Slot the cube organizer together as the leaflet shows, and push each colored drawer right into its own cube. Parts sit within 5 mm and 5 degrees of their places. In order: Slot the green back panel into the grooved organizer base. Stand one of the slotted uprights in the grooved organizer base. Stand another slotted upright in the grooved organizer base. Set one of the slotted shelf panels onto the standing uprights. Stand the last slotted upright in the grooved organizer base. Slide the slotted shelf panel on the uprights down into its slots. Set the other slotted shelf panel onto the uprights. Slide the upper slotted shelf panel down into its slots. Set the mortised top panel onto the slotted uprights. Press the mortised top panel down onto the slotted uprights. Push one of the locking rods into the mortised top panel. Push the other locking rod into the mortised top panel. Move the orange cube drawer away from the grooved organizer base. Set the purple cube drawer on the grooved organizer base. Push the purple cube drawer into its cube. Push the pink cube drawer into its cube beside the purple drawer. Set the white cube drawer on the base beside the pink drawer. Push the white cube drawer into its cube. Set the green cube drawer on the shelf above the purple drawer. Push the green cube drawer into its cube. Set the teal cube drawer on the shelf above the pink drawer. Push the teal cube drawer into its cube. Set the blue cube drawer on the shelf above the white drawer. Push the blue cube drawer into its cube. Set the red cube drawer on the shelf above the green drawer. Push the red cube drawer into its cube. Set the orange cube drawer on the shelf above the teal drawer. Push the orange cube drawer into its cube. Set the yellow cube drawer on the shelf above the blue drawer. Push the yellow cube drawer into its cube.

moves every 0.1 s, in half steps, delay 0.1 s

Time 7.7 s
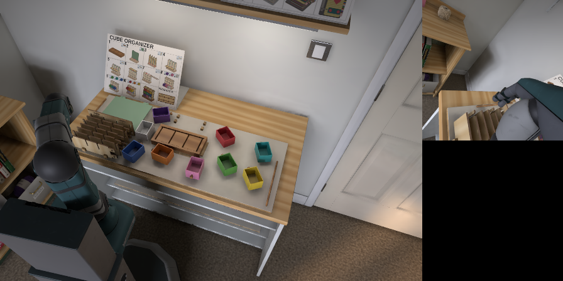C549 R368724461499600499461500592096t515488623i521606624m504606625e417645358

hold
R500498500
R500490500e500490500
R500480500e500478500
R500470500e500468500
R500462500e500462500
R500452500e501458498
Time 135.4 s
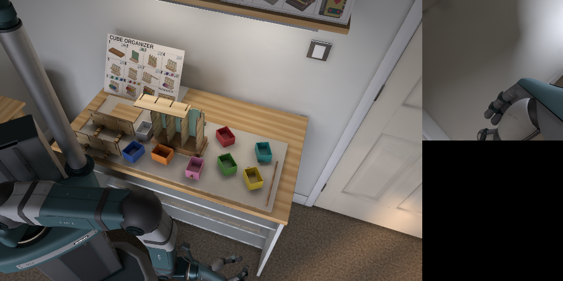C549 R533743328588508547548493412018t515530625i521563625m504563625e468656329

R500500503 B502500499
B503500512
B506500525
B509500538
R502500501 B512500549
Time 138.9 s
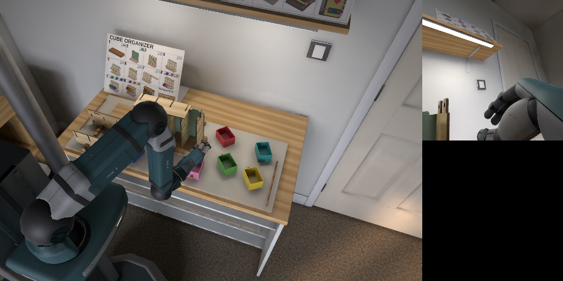C549 R495727444525532591573432504018t515530625i521563625m504563625e462642396

R401458560482484451500
R402460558484486452500
R402460558487486452500
R402460558488486453500
R402460558491488453500
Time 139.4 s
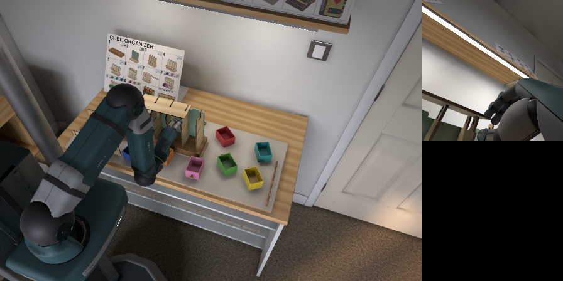C549 R470716459529535589536410524018t515530625i521563625m504563625e446635403

R407464552494490455500
R439478533498494470500
R475492513
hold
hold
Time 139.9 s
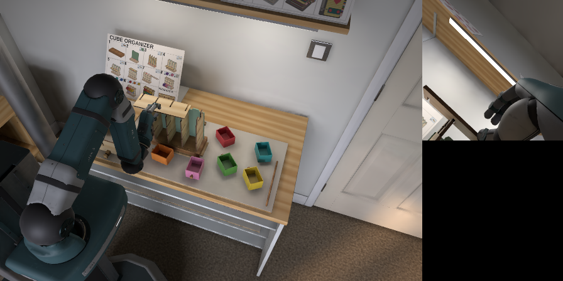C549 R456710468533531589510405529018t515530625i521563625m504563625e437632405

hold
hold
R497500500
R496500502
R499500502500500500500
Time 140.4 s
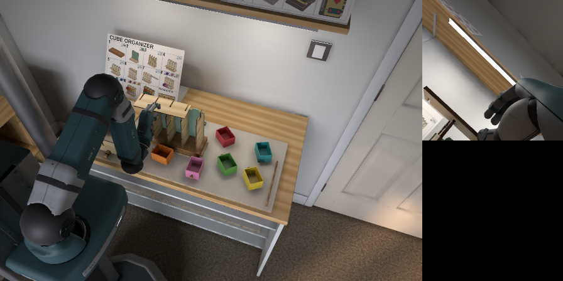C549 R455710468532531590510405529018t515530625i521563625m504563625e437632405

R500500500
hold
Rt499495500i500496500m500496500
Rt499490500i501492497m500492496
Rt499490500i501492497
Rt499489500i500492497m500492496
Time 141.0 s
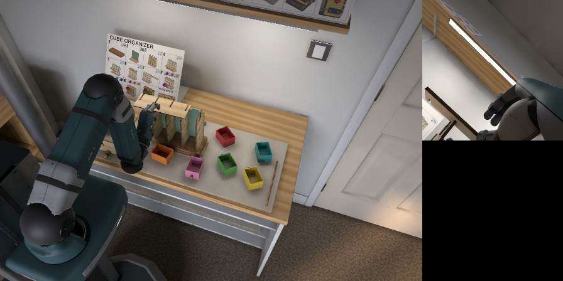C549 R455710468532531590510405529019t514526625i521560625m504560625e437632405

Rt499491500i499492497m500493496
Ri499492497m500493496
Ri499492497m501493496
Rt500498500i499493496m501493495
Ri499494496m501493495
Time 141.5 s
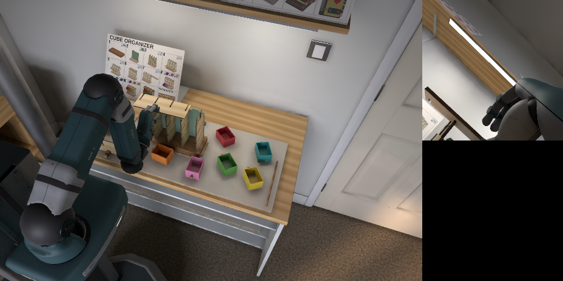C549 R455710468532531590510405529018t513514625i521546619m505547617e437632405

Rm500494495
Ri500497497m500494495
Rt500499500i500497498m501496496
Ri500498497m500497496
R500498503i500498498
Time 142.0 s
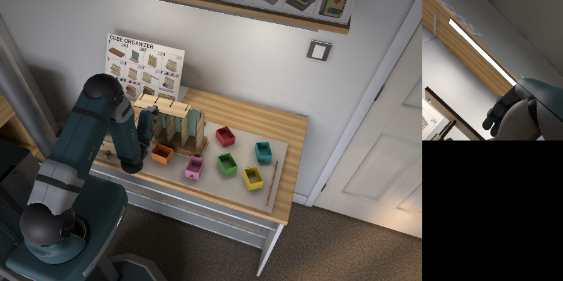C549 R455710468532531590510405529011t513513625i520540614m505538609e437632405

R505498514i500499498m500499497
R511498529t500499500i500498497
R514500534m500499497
R513500533499500502500
R509500527i500498497m500499497
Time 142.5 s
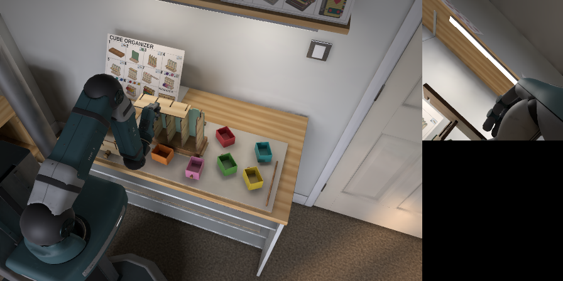C549 R457710474532531590510405529010t513512625i520537610m505537605e437633406

R508500526m500500498
R507502523
R507504518i500499498
R503502510i500499498
R500500503i500499498
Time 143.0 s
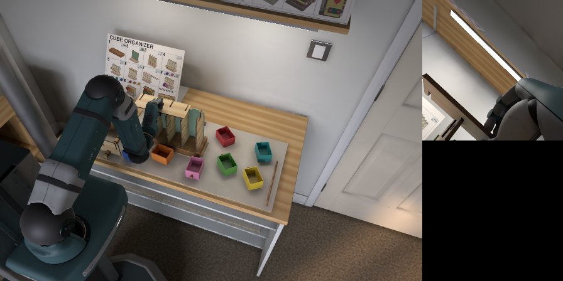C549 R459711480532531590511405529009t513512625i520535607m505537603e437634406

Ri499499498
Rt500501500
Ri499499498
Rt500502500
Ri500499498
Rt500504500
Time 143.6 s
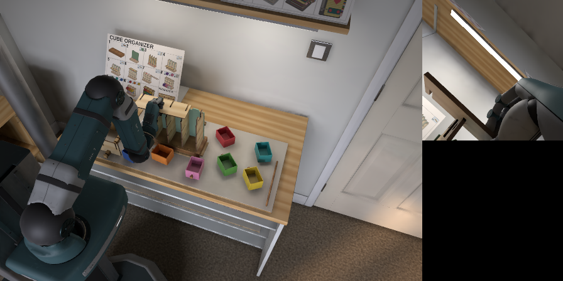C549 R459711480532531590511405529008t513513625i519534604m505537603e437634406

Rt501513500i500499499
Rt501513500i500499501
Rt501514499i500498501
Rt502517497
Rt502516497i500496498
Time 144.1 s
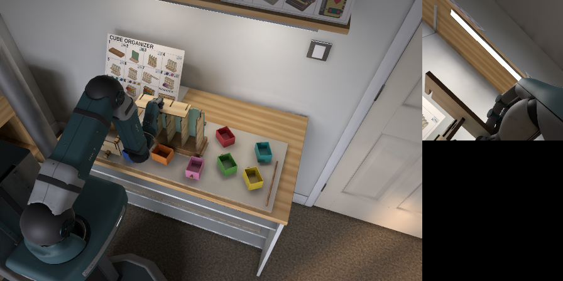C549 R459711480532531590511405529000t514522625i520536607m505537603e437634406

Rt502516496i500495495
Rt501516496i500496497m500499500
hold
Rm500498499
hold
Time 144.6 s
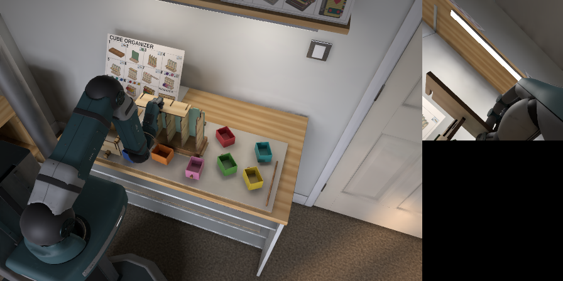C549 R459711480532531590511405529000t514524624i520537608m505537603e437634406

R500500500500500500500
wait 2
R500492497
R497484490
R493484477
R489488469
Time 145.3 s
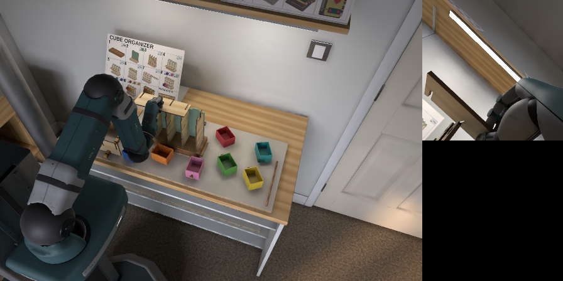C549 R458709478532531590511405529000t514524625i520537608m505537603e437632405

R493492477
hold
hold
hold
R485498461495502496500
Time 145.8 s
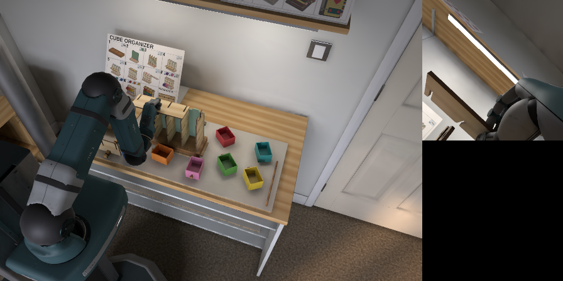C549 R458708475532531590511405529000t514524625i520537608m505537603e436631404

R470500424489502494500
R471512420488502493500
R481534440490502497500
R496564469492502501500
R504586488495502504500
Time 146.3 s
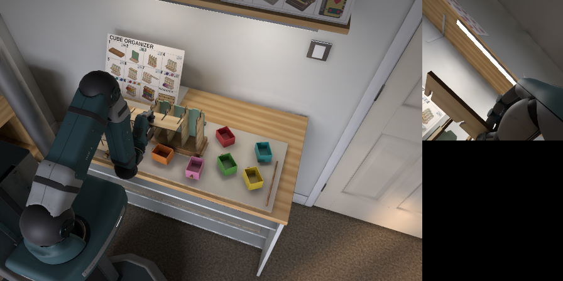C549 R452715459534538586509408538000t514524625i520537608m505537603e437632405

R508598499496502505500
R512602501497502508500
R513604503495502509500
R512596501497502508500
R507560501
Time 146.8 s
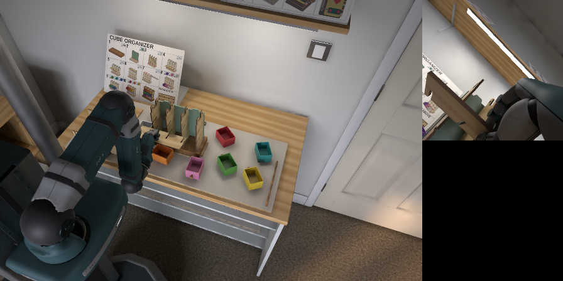C549 R455741460533543584514410540000t514524625i520537608m505537603e441656412

R501520498499500502500
hold
hold
hold
hold
B504500501
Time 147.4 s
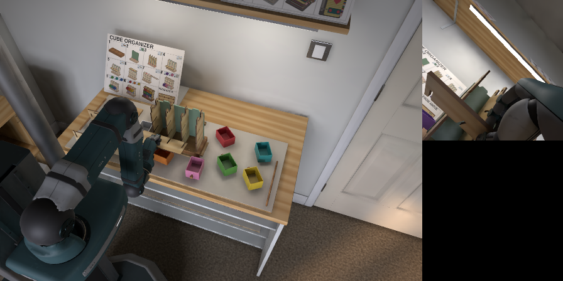C549 R455744459532543584515410541000t514524625i520537608m505537603e441658412

B516500501
R503500500 B528500501
B531500502
B523500502
hold
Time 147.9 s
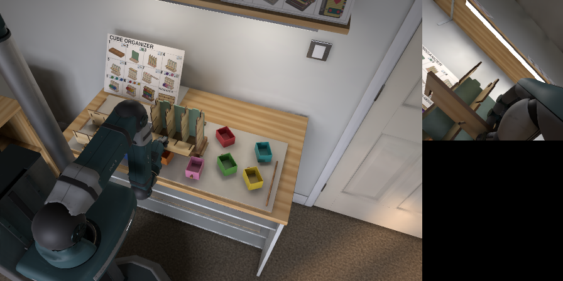C549 R466744456532543584515410541000t514524625i520537608m505537603e452658408

hold
hold
hold
hold
hold
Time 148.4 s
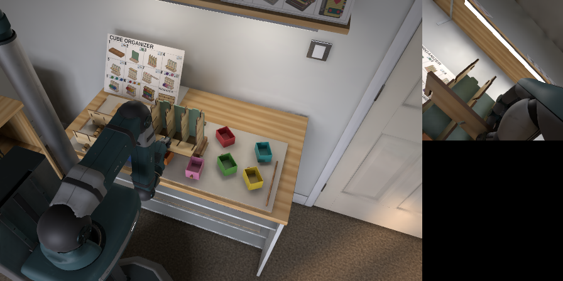C549 R466744456532543584515410541000t514524625i520537608m505537603e452658408

hold
hold
hold
hold
hold
hold
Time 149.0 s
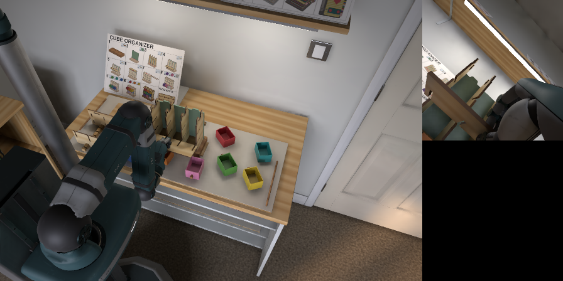C549 R466744456532543584515410541000t514524625i520537608m505537603e452658408

hold
R501500498
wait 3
R502500507
R505500514
R505502516504500498500
R505504516507500498500
R507506521507500498500
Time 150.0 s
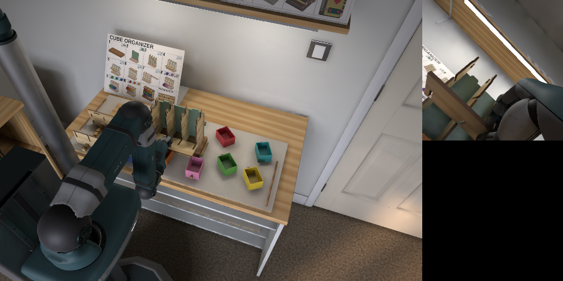C549 R467745458533542585514409539000t514524625i520537608m505537603e452660408

R509506525510500497500
R509508527510500497500
R509506525508500496500
R505504516
R502500504503500500500
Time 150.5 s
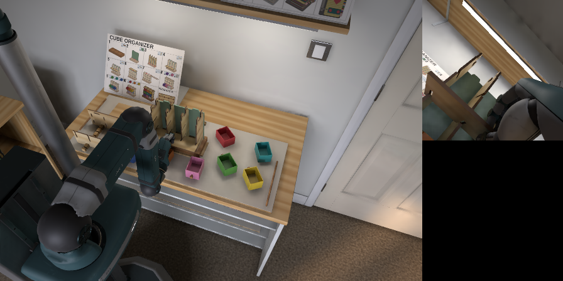C549 R470746465534534588512406532000t514524625i520537608m505537603e452666409

hold
hold
R500500500
hold
R502500504501500498500
R503502510504500498500
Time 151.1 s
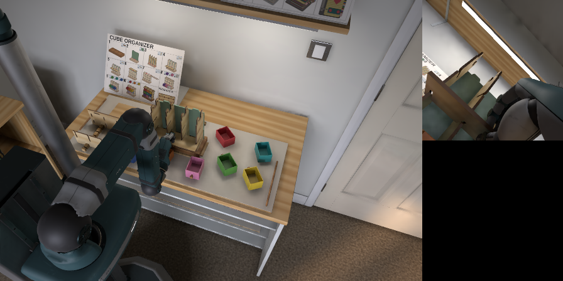C549 R470746465534534588512406532000t514524625i520537608m505537603e452666409

R503502512
R503502512504500498500
R503500512506500499500
R505502514506500499500
R508502519507500498500
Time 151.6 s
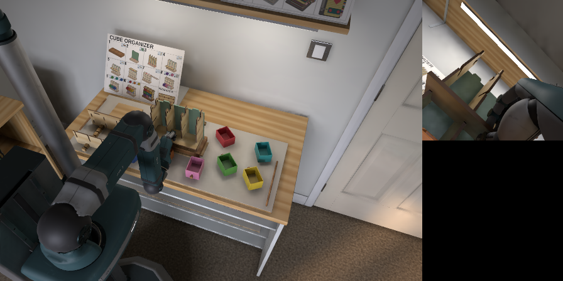C549 R471747469534529590510404527000t514524625i520537608m505537603e452670409

R507502521508500496500
R507502521507500498500
R508502522506500499500
R507500521
R505500516501500498500
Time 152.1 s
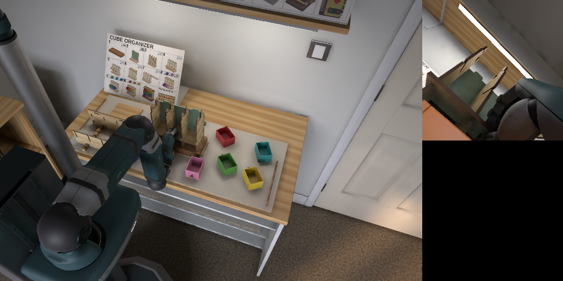C549 R473747475534523591508403522000t514524625i520537608m505538603e452674409

R503500510
hold
hold
Rt499493500i500499500m500499500
Rt498489500i500499500
Rt498488500i500501500m500500499
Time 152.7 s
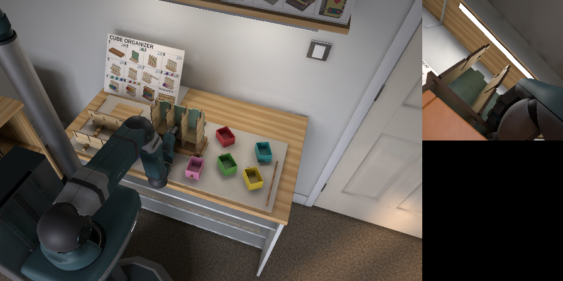C549 R473747476534523591508403522003t514520625i520537608m505537603e452674409

Rt499491500i500501500m500501500
Rt501500500i500500499
Rt501504500i500499500
Rt501505500m500499500
hold
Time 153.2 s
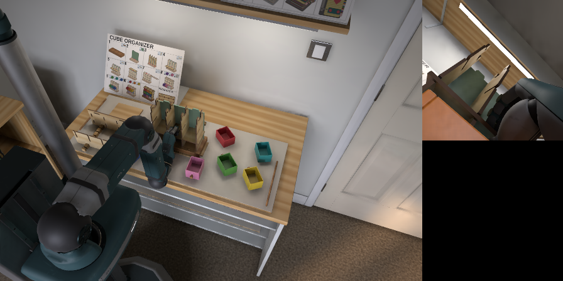C549 R473747476534523591508403522007t513515625i520537608m505538603e452674409

Rt500502500
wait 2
R493498479495500504500
R486496459488500506500
R480494447477500507500
R479492446466500511500
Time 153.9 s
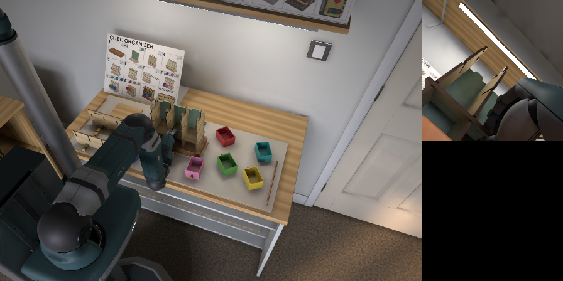C549 R471746470534530589511405528005t514517625i520537608m505537603e452667409

R476490449451498518500t500499500
R475488450439498523500t500498500
R474488452431498527500
R474490455426498526500t500498500
R475492458424498527500
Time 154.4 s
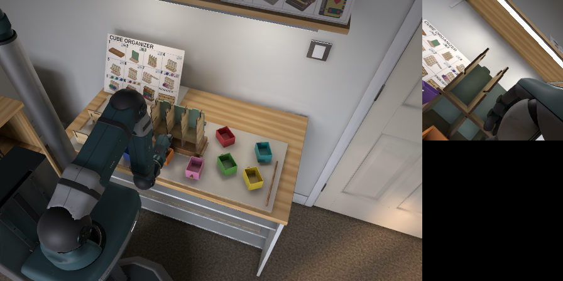C549 R465746456522575563526434570006t513516625i520537608m505537603e448633401

R475492458424498527500
R475492458424498527500
R477494462428498525500
R486494476452500516500
hold
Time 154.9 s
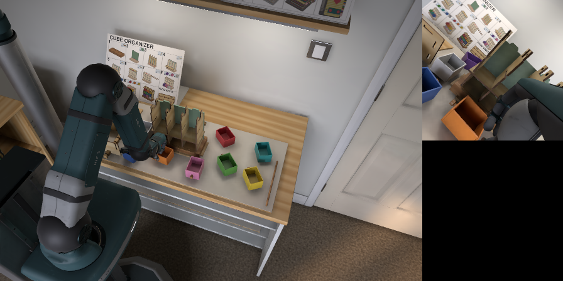C549 R457746444501600504533496594007t513515625i520537608m505537603e442610387

R500498500496500502500
hold
hold
hold
B494500500
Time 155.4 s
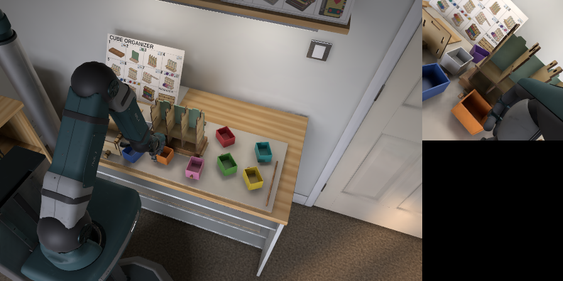C549 R457745443499600500534500594007t513515625i520537608m505537603e442610386

B484500500
B472500500
B460500500
B451500499
B443500499
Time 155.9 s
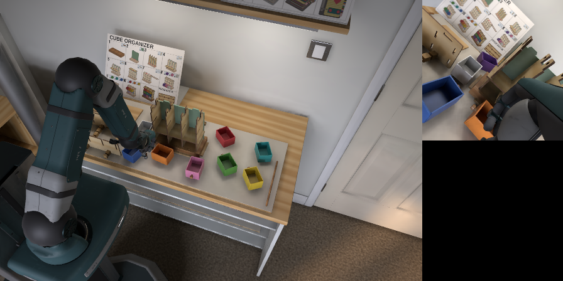C549 R442745448499600501534500594007t513515625i520537608m505537603e426610392

B438500499
B434500499
B432500499
B432500500
B436500500
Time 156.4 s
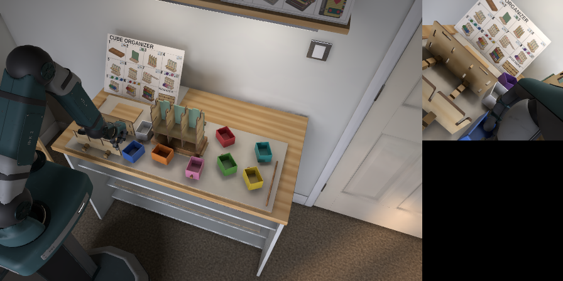C549 R413745459499600501534500594007t513515625i520537608m505537603e401610401

B442500500
B448500499
B458500499
B469500500
B480500500
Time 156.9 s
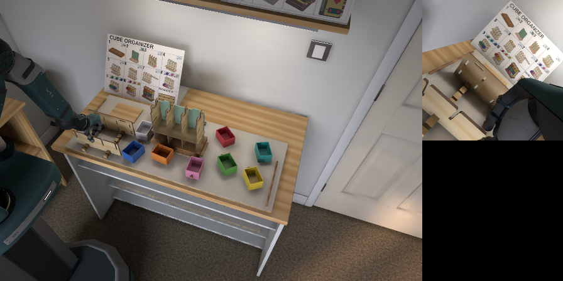C549 R386745468499600500534500594007t513515625i520537608m505537603e371610412

B491500500
hold
hold
hold
hold
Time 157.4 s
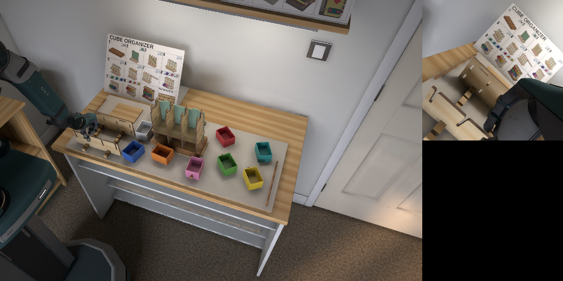C549 R384745469499600501534500594007t513515625i520537608m505537603e369610412

hold
hold
R504500498t502515500i501516513m499516517
R505500496500500497500i501525517m499523522
R505500496t501514500i501521514
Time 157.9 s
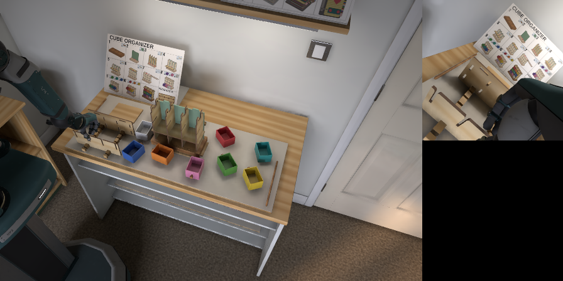C549 R385745469500600500534500594010t515525625i521550620m505549618e369610412

Rt501508499i500512505
R500500500500500500500t501510498i500499500m500501501
Rt500503500i500500501m500501501
Rm500501500
hold
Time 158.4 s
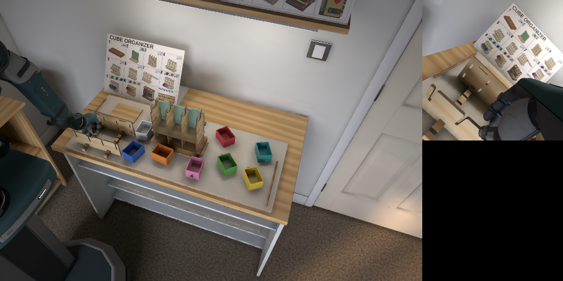C549 R385745469500600500534500594011t515534624i521560626m504560625e369610412

hold
Ri500500499
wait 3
R501512498
R501526498
R500528500
R500524500
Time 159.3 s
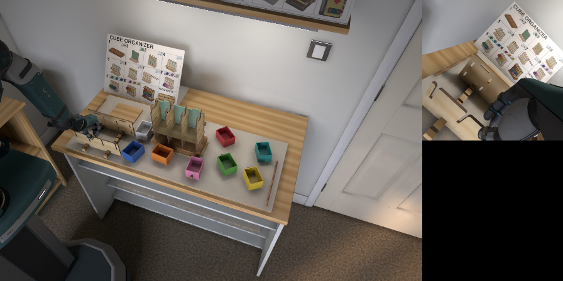C549 R385748468500600500534500594012t515533625i521560625m504560625e370612414

R498520499
R498518499
R500512500
hold
hold
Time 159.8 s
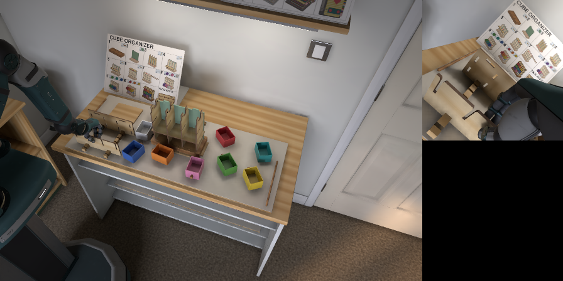C549 R385753469500600500534500594012t515533625i521560625m504560625e371616418

hold
Rt500506499i500496500m500496500
Rt500506499
Rt500505500m500495500
Rt500503500i500496500m500495500
Rt500498500i500496500m500495500
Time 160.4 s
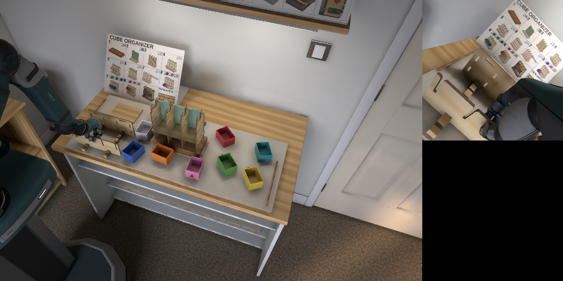C549 R385753468500600500534500594004t515538624i521557625m504556625e371616417

Ri500496500m500501500
R500500500497500500500t500504499i500500499m500499499
Rt501510498i500498499m500499499
R500500500500500500500t501514496i500496498m500496498
Ri499493498m500495498
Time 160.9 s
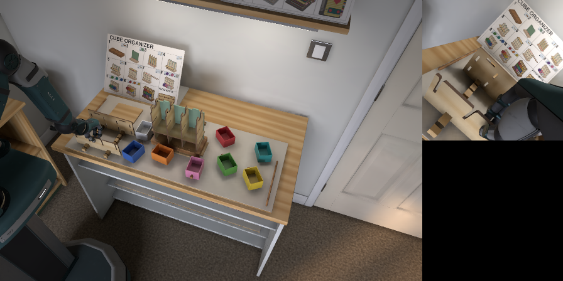C549 R385753468500600499534501594002t515539624i521555625m504555625e371616417

hold
Ri499493497
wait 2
R500490500
R500478500
R498466499
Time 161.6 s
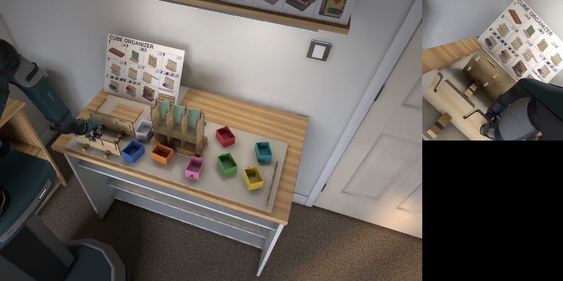C549 R385753469500600500534500594000t515539624i521555625m504555625e371615417

R500452497
R501434498
R500416500
R500408500
R498412499
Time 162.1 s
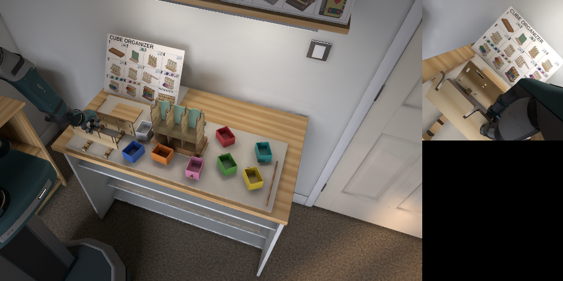C549 R385736468500600500534500594000t515539624i521555625m504555625e366601403

R500442500
hold
hold
hold
hold
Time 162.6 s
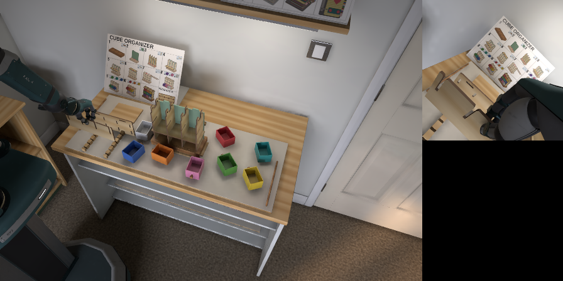C549 R385726469500600500534500594000t515539624i521555625m504555625e364597398

B506500500
B516500500
B528500500
B538500500
B548500500
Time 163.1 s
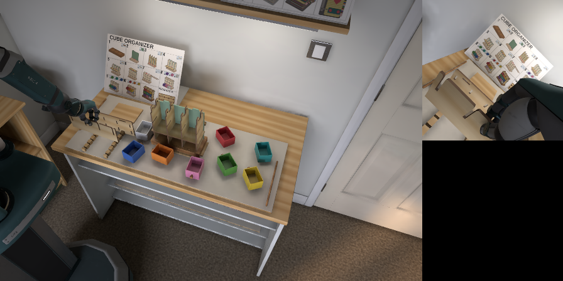C549 R392726466500600500534500594000t515539624i521555625m504555625e374597394

B556500500
B562500500
B566500500
B568500499
B567500499
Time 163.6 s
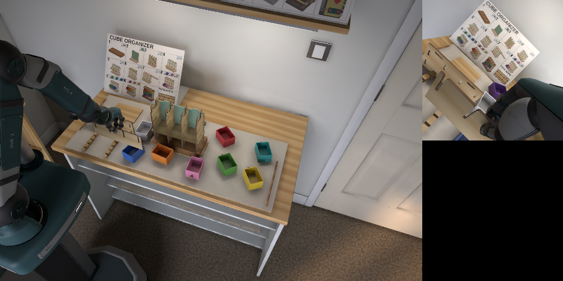C549 R422726455500600500534500594000t515539624i521555625m504555625e404597383

B566500500
B561500500
B555500500
B547500500
B537500500
